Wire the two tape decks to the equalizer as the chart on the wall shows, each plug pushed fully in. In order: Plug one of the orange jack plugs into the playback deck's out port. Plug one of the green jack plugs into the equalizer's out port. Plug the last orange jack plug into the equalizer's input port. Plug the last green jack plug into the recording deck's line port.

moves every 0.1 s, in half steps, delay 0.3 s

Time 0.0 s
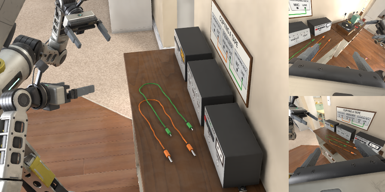C533 R441668523557531576582479447110e399701432 L446671600551544426422488439110e393711660

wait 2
L503500499
L507498500497502501500
L513498499494502501500e511506495
L517498500493502500500e516510491
L523498499492504502500e516510491
L527500499492504502500e518508491
L532500496492504502500e524512490
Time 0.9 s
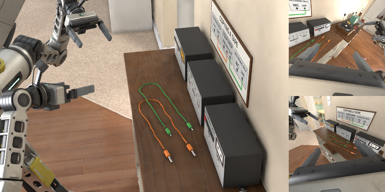C533 R441668523557531576582479447110e399701432 L447670600551542425421487440110e394712660

L538502495489506502500e528512488
L543504491489506502500e529512486
L548506487489506502500e533510484
L551508482491508503500e537510482
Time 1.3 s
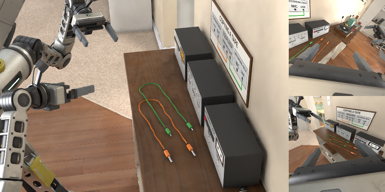C533 R441668523557531576582479447110e399701432 L452670600548539421420483443110e398714658

L555512477491508503500e539508478
L558516472492508504500e540508477
L558520465494508505500e543504476
L560524456497508505500e546502476
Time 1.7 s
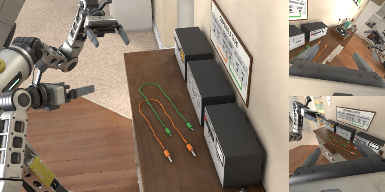C533 R441668523557531576582479446110e399701432 L464672596542532415417476450110e406716655

L560528452499508504500e546500476
L559532446502510504500e547496474
L556536439505510503500e548492472
L554538435508510503500e547488474
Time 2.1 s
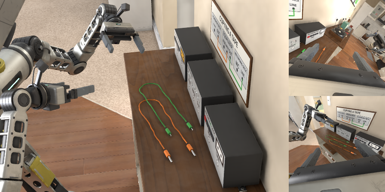C533 R441668523557531576582479446110e399701432 L476676589535530411415471457110e415717650

L550542435512508501500e547486474
L545544434514508500500e544484475
L542546436517508500500e543480474
L538548441518508498500e539476476
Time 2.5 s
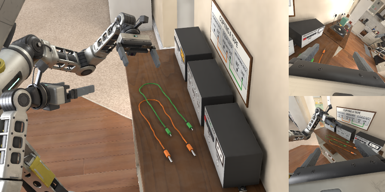C533 R441668523557531576582479446110e399701432 L488683577528533410413469462110e426715644

L535550446519508496500e538476477
L533548452522506496500e536474479
L531548458523504494500e532472481
L527546465522504493500e527472482
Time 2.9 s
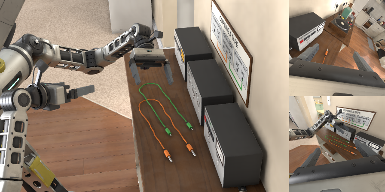C533 R441668523557531576582479446110e399701432 L498694562521545413410474465110e436711638

L525542471522504493500e524474483
L525538478522504493500e523474484
L524536487519504494500e521476488
L520532492517504493500e517478490
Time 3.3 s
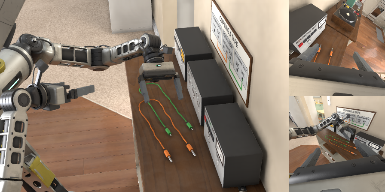C533 R441668523557531576582479446110e399701432 L505704552519558421407483466110e443705634

L518526495516502494500e512484489
L515520496513500495500e511484491
L511516498511500495500e509486494
L509510501508500496500e507488497
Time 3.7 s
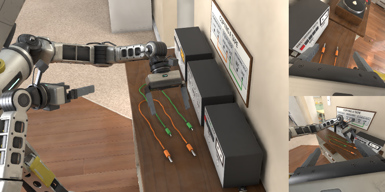C533 R441668523557532576582479447110e399701432 L510712549519569430406493467110e447700631

L504508501506500499500
L503504499503500499500
hold
hold
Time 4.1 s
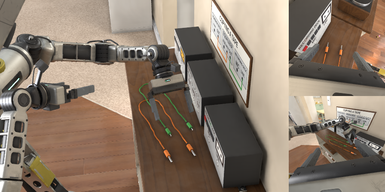C533 R441668523557531576582479447110e399701432 L513716548522574436405499468110e449697629

L509512504
L520526506500500500460
L527544507500500500460
L530554506500500500460
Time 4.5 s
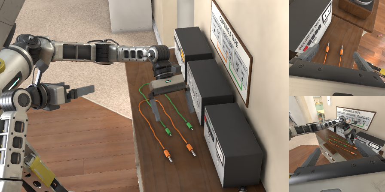C533 R441668523557531576582479447110e399701432 L513716548522574437405500468110e450696629

L528554505500500500473
L525548503
L518538498
L512526496
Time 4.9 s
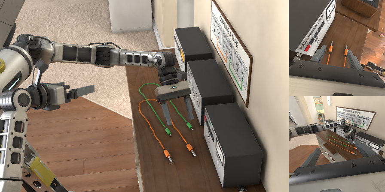C533 R441668523557531576582479447110e399701432 L518723549522574437405500468067e450699626

L507512497
hold
hold
hold
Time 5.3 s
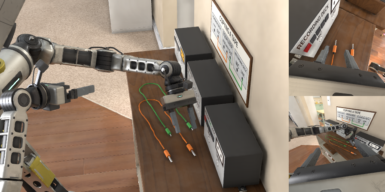C533 R441668523557531576582479447110e399701432 L523733549521574437405500468049e450701622

hold
L503516492500500500478
L507534486
L508548481
L508550481
L505544486
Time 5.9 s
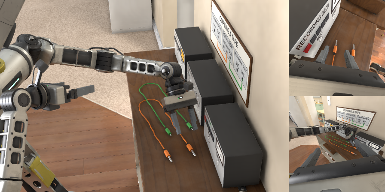C533 R441668524557531576582479447110e399701432 L523735549522574437405500468037e450702622

L503532492
L501520498
L500512500
hold
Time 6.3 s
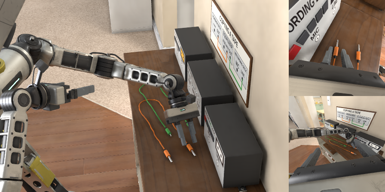C533 R441668523557531576582479446110e399701432 L525745545521574437405500468027e451705616

hold
L500498500500500500472
hold
hold
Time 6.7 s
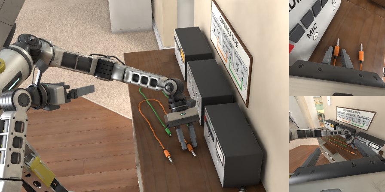C533 R441668523557531576582479447110e399701432 L525748545522574437405500468027e450706615

hold
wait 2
L499486504500492500500
L498470513499484497500
L494456533501476496500
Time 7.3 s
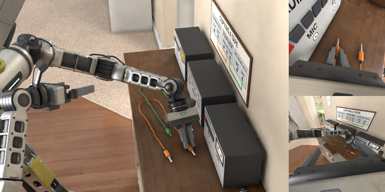C533 R441668523557531576582479447110e399701432 L525748545522574437405500468012e450706615

L490450554502468497500
L487452576502466497500
L485460592502468497500
L487468600501470498500
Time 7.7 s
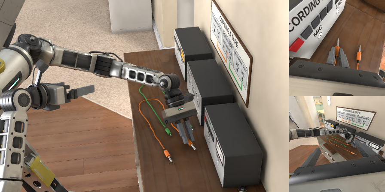C533 R441668523557531576582479447110e399701432 L524742548530574440410502457012e449705622

L484474603501472498500
L485480606501474498500
L485484606501476498500
L485488606504476498500
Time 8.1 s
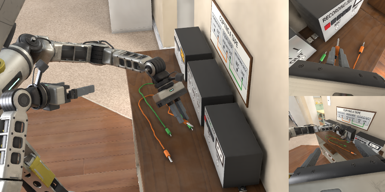C533 R441668523557531576582479447110e399701432 L522734564544574449421505439012e441701640

L485492606504478498500
L487494607501478498500
L487496607501478498500
L487498607503478499500
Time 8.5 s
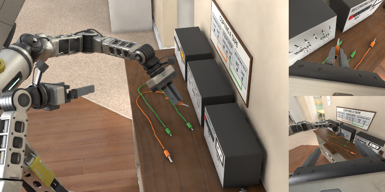C533 R441668523557531576582479447110e399701432 L518729591555574461437507423012e429694654

L488500609503476499500
L487502610503476499500
L487504610504476498500
L490508610506476499500
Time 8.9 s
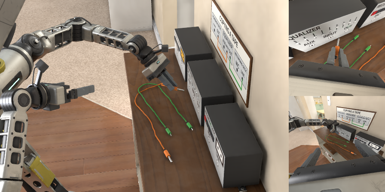C533 R441668523557531576582479447110e399701432 L515728614562573472450509414012e417685664

L491512608504474501500
L491514605503474499500
L492514599503474499500
L496514580503478499500
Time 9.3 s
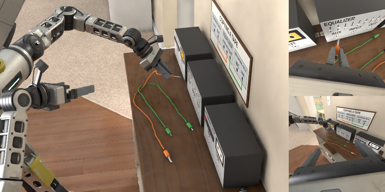C533 R441668523557531576582479447110e399701432 L512729638566573486467512406012e409674668

L497514561503480499500
L499512548504484501500
L501510537503486499500
L501512530503486499500
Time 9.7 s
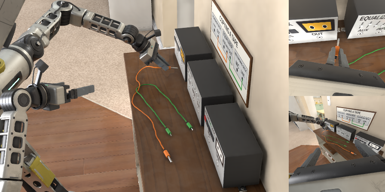C533 R441668523557531576582479447110e399701432 L511732659568573500485514402012e405669669

L502514528502486501500
L503516527502484501500
L506518523503482499500
L507516517503484499500
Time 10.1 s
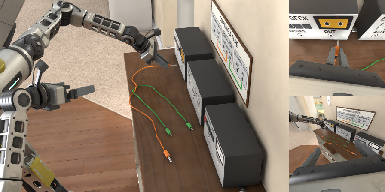C533 R441668523557531576582479447110e399701432 L511735668568573509496516401012e406670669

L508514510503486499500
L504506505
L502502501500498500500
hold
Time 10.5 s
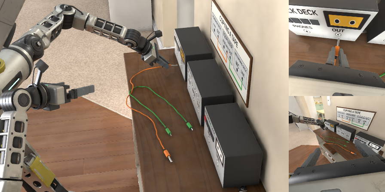C533 R441668523557531576582479447110e399701432 L512739673566573518508517402012e408674668

hold
hold
L507500500
L515500503500502500500
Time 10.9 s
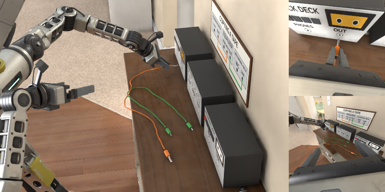C533 R441668523557531576582479447110e399701432 L512740673565573521512518402012e409675668

L516502501
L514502500
L515500503
L516500501
